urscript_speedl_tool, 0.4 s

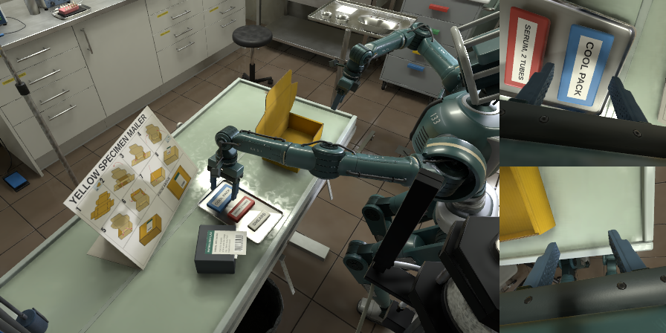R 347 782 1112, -22 97 -3, 50 14 86, 66. L -91 866 726, -11 98 -18, -84 0 54, 74. Base. Camera 909, 0 72 70, 100 0 0

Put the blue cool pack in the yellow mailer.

speedl(in_tool([0.000, 0.000, 0.000, 0.00, 0.00, 0.00]), a=5) # right
rq_move(101) # right
speedl(in_tool([0.002, 0.007, 0.039, 0.00, 0.00, 0.00]), a=5) # left
rq_move(93) # left
set_base([0.000, 0.000, 0.000])
